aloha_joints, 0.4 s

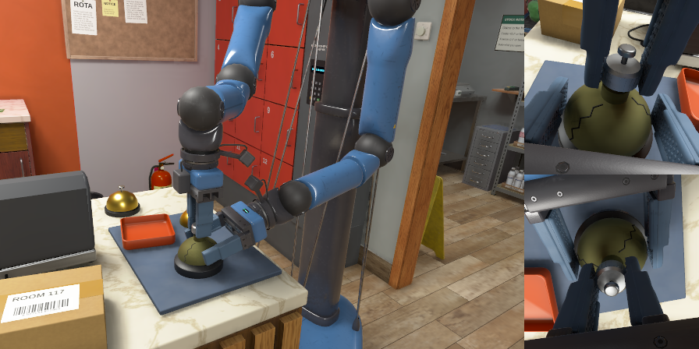R joints -36 48 47 0 -95 51, 579 144 93, 0 0 -100, 27 96 0, 28. L joints -2 -9 96 47 -19 130, 577 145 53, 92 -27 -28, -28 -96 0, 81. Torso joints 711. Base. Camera 1002 669 442, -70 -63 -33, -68 73 6
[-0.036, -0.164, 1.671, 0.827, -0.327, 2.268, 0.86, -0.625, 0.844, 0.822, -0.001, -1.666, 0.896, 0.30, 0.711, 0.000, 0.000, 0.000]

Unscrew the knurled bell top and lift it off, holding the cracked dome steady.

[-0.035, -0.163, 1.670, 0.828, -0.327, 2.267, 0.74, -0.623, 0.858, 0.795, 0.002, -1.663, 0.014, 0.19, 0.711, 0.000, 0.000, 0.000]
